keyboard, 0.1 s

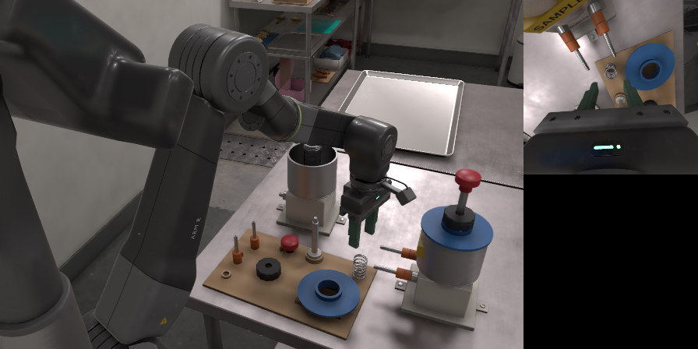R 184 670 779, 0 100 0, -69 0 -72, 46. Base. Camera 791, -2 55 84, 100 4 0

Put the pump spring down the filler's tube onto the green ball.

> f8 s1 e1
